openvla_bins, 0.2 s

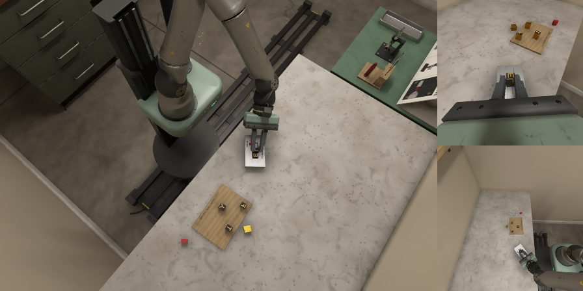R 134 8 930, -9 94 32, -99 -6 -10, 19. Camera 1790, 0 -35 -94

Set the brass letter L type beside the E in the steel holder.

129 128 129 128 128 128 0
